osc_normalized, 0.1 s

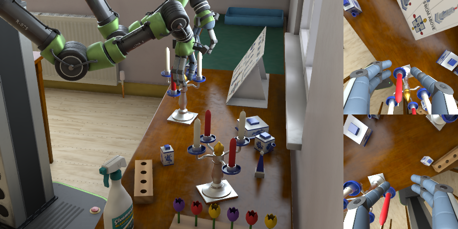R 579 151 965, 3 -5 -100, -6 -100 5, 44, tips 0 -31 146, 12 30 146, -12 30 147. L 515 450 967, -1 1 -100, 94 -34 -1, 40, tips 0 29 145, 12 -27 147, -12 -28 146. Base. Camera 1174 -1132 1578, -40 79 -47, 89 45 0

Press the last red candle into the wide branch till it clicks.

[-0.002, -0.016, 0.064, 0.014, 0.011, -0.010, 0.29, 0.000, 0.000, 0.000, 0.000, 0.000, 0.000, 0.000, 0.000, 0.000, 0.004, 0.000, 0.003, 0.000, 0.000, 0.000, 0.29, 0.000, 0.000, 0.000, 0.000, 0.000, 0.000, 0.000, 0.000, 0.000, 0.000, 0.000, 0.000]
